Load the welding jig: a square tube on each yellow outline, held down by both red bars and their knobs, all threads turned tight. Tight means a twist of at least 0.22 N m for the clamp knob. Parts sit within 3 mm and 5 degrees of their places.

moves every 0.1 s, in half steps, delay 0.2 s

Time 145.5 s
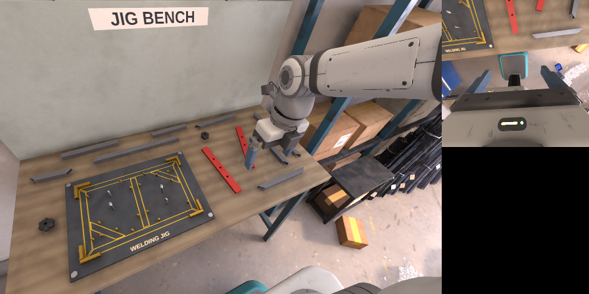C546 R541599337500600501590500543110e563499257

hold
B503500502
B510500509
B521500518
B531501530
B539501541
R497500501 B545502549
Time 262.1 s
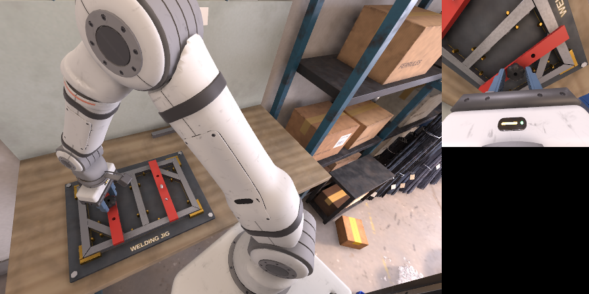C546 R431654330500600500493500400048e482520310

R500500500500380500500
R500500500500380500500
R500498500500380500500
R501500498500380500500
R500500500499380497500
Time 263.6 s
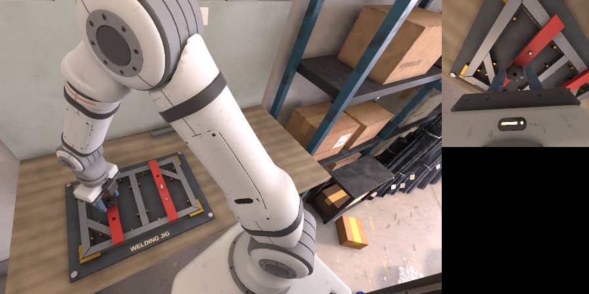C546 R430654330499600500520500598046e482520310

R500500500500380500500
R500498500501378498500
R500500500500378500500
R500500500500380500500
R502500501500380500500
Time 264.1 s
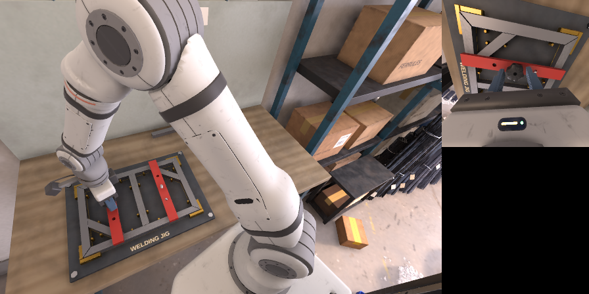C546 R431654330500600501426499567046e482520309

R501498498500380500500
R501500498500380500500
R500500500500384500500
R500500500501408498500
R500498500500440500460
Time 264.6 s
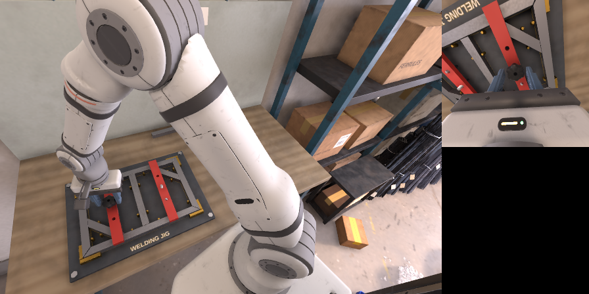C546 R431654329499600501405499470046e482520309

R500500500500484500460
R502500501500524500460
R500500500500568500460
R500500500500600500500
R500500500500616500500
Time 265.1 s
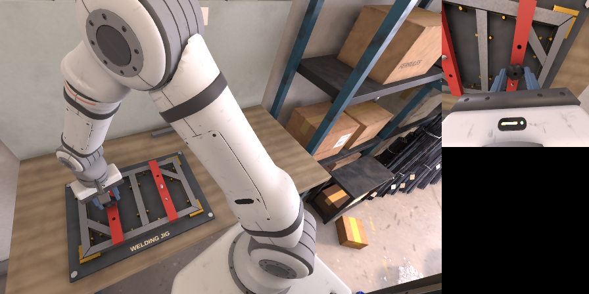C546 R430654329499600501423500436038e482520309

R500500500500618500500
R500500500500618500500
R500500500500620500500
R500500500502620501500
R500500500502620501500
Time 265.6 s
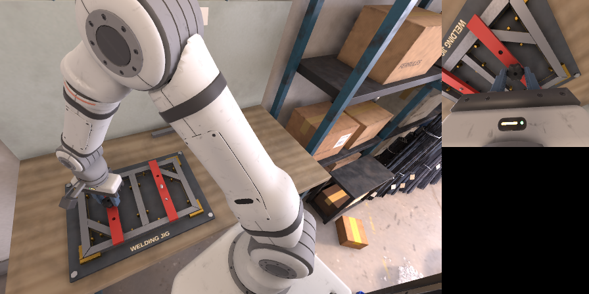C546 R431654329500600501403500524038e482520309

R500500500502618501500
R500500500502618501500
R500500500502618501500
R500500500502620501500
R500500500502620501500
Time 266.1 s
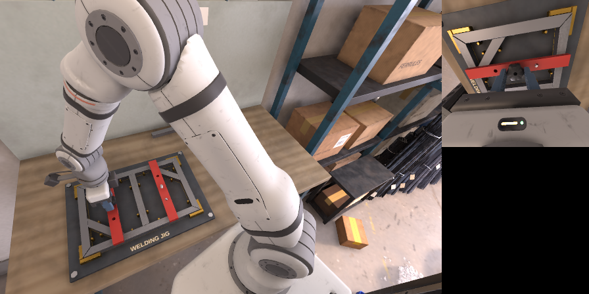C546 R431654329500600500461500592038e482520309

R500500500502618501500
R500500500502618501500
R500500500503620499500
R499500502503620499500
R502500501500618500500
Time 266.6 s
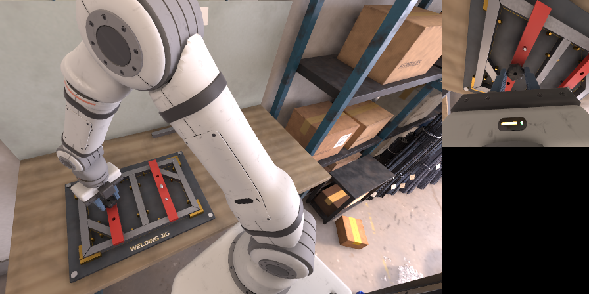C546 R431654329499600500566500575038e482520310

R502500501500618500500
R502500501500620500500
R502500501503620499500
R502500501503620499500
R502500501500618500500
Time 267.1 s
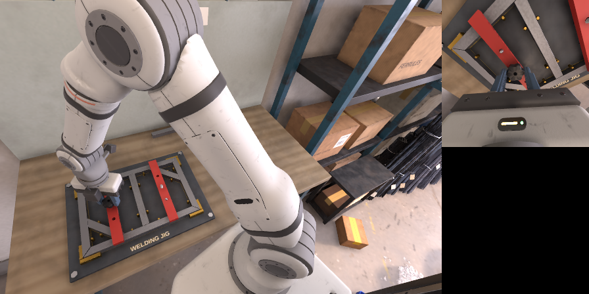C546 R431654329499600500598501482038e482520310

R502500501500618500500
R502500501502618501500
R502500501502616501500
R502500501502596501500
R502500501502572501500
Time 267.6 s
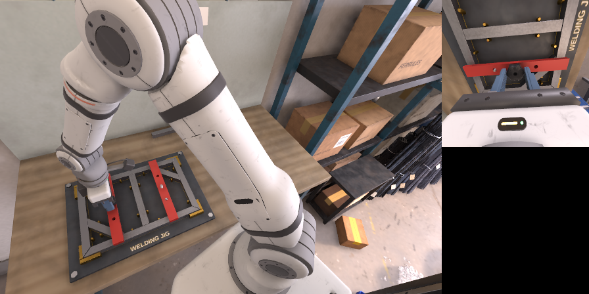C546 R430654329500600500537500407038e482520310

R502500501500540500500
hold
hold
R502500501501486498510
R502500501501468498508
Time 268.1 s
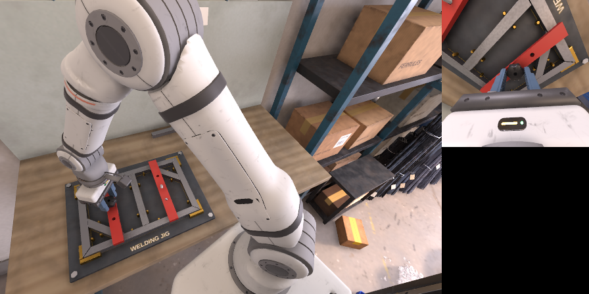C546 R430654329499600500484500401038e482520310

R502500501500432500500
R500500500500402500500
R500500500500384500500
R498500499500380500500
R500500500500378500500
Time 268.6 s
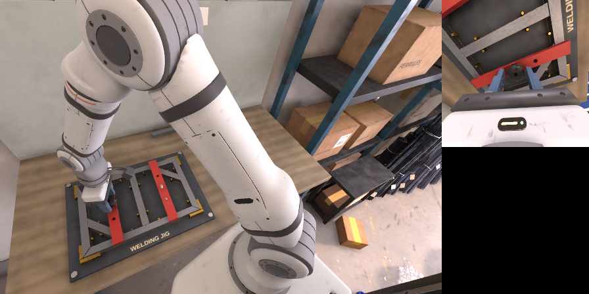C546 R431654330500600500515500401046e482520310

R500498500500380500500
R500498500500380500500
R500500500498380499500
R500500500499378497500
R500500500500380500500
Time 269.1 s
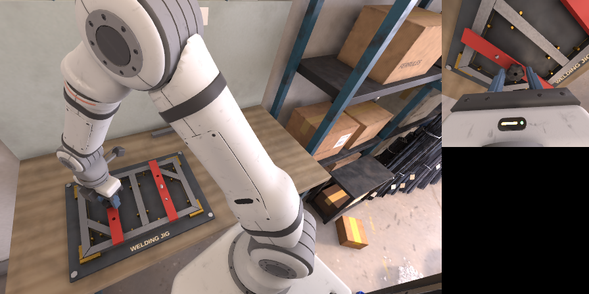C546 R430654329499600501596501471046e482520309

R501500498500380500500
R503500499500380500500
R500500500500378500500
R500500500500380500500
R500498500499380497500
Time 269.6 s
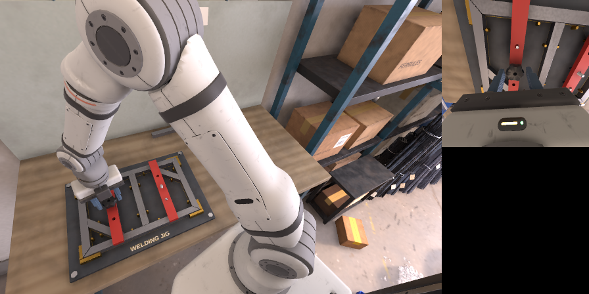C546 R431654329500600501580500560046e482520309

R500498500499380497500
R500500500500378500500
R500500500500380500500
R500500500500380500500
R500500500500380500500
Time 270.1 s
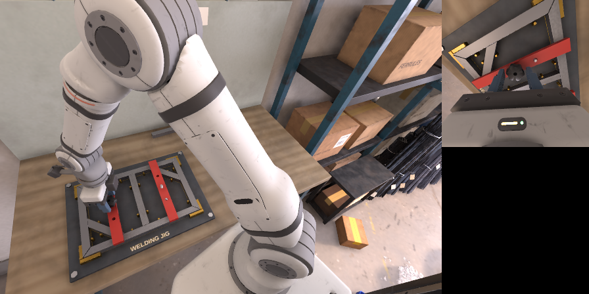C546 R431654329500600501478499598046e482520309

R500500500498380499500
R500498500498380499500
R500500500500380500500
R500500500500378500500
R500500500500378500500
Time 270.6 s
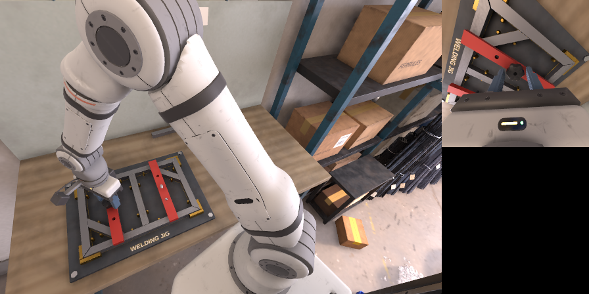C546 R430654329500600500405500531046e482520310

R500500500500384500500
R500500500500408500500
R500498500500440500460
R500498500500484500460
R500500500500524500460
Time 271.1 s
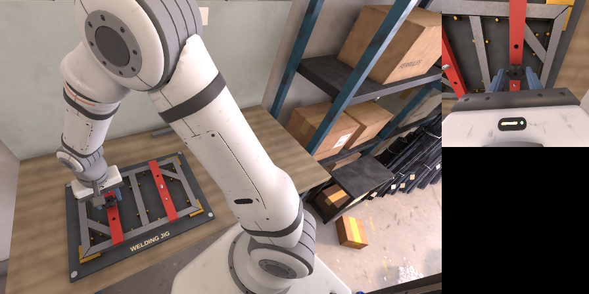C546 R430654329500600501417500444046e482520309

R502500501500568500460
R502500501500600500490
R500500500500616500490
R500500500502618501490
R500500500502618501500
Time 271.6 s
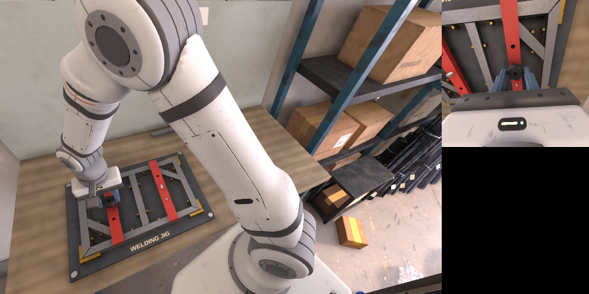C546 R430654329500600501407500464037e482520310

R500500500502620501500
R500500500502620501500
R500500500502618501500
R500500500502618501500
R500500500502620501500
